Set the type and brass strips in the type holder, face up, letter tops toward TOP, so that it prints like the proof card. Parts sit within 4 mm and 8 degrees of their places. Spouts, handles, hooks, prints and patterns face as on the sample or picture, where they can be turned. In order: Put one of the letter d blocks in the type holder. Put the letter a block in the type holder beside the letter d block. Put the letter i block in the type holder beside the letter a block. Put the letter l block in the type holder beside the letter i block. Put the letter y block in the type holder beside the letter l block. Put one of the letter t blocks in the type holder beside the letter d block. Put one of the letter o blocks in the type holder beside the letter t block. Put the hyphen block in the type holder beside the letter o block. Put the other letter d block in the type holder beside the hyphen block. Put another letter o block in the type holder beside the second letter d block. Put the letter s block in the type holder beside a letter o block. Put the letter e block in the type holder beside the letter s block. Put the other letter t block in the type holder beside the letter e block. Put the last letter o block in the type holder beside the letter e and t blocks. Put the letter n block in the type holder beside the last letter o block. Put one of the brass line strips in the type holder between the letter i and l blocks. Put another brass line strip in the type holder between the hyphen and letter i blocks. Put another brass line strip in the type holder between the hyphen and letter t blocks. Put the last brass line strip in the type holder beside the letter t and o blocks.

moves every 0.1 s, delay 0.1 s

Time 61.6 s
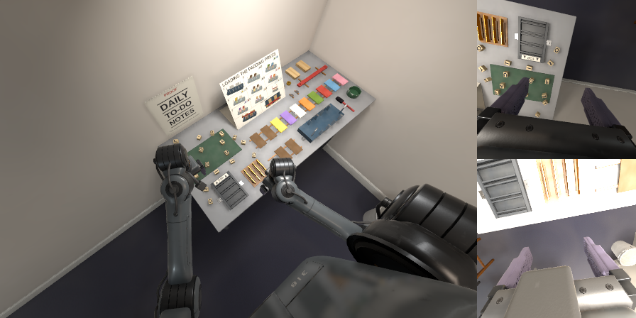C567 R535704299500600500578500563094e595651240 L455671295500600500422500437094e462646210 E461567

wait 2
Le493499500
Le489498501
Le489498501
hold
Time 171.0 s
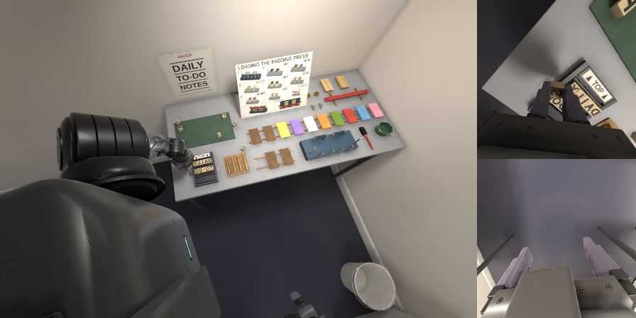C568 R553703181500600500540500409094e480650138 L434730325500600500570500571025e395637262 E566569

L508500490500541499500e479485520
L507500490499541499500e481485523
L508501490500542500500e483485525
L508501490500542500500e485485527
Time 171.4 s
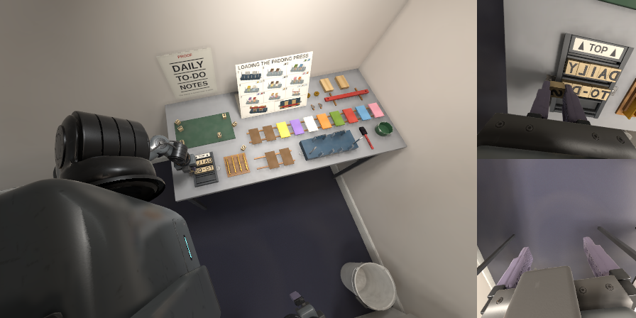C568 R553703181500600500541500409094e480650138 L438730320500600500599500515025e386630271 E566569

L507501490500541500500e487486529
L507500490500541500500e490487530
L508500490500542500500e493487531
L508500490500541499500e496488532
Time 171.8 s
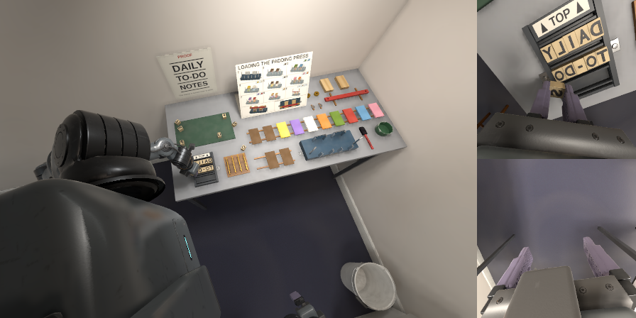C568 R553703181500600500540500409094e480650138 L441730316499600500588501453025e380624283 E566569

L507501490499540500500e498489533
L507501491500537500500e501489537
L507500493500532499500
L504500495500523500500
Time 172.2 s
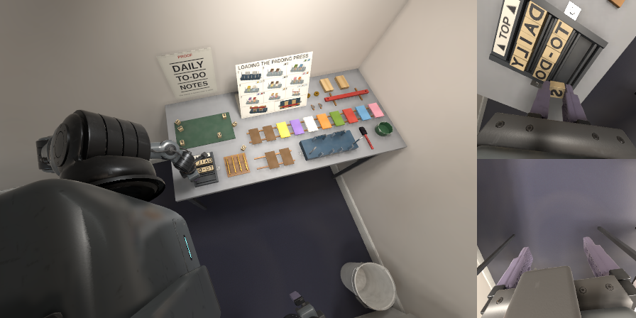C568 R553703181500600500541500409094e480650138 L445731311500600500545500411025e379619299 E566569

L502500497500513500500
L501500498499506500500
hold
L500500500500500500500
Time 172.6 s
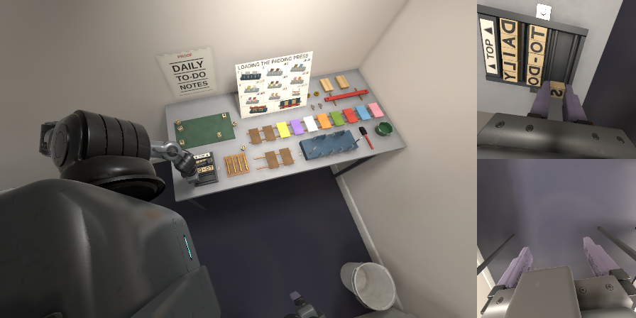C568 R553703181500600500541500409094e480650138 L446731310500600500523500403025e380617305 E566569

hold
hold
L500504500
L500509500
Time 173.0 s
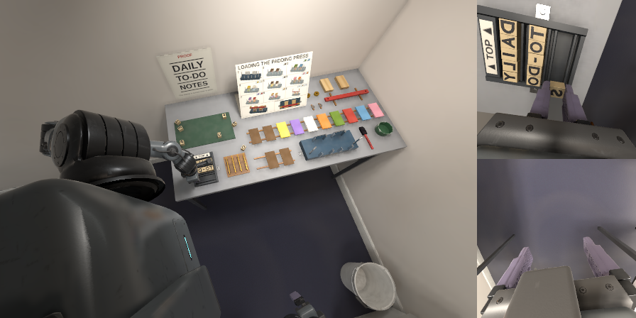C568 R553703181500600500541500409094e480650138 L446731310500600500523500403025e380617305 E566569

L500512500
L500511500
L500509500
L500507501
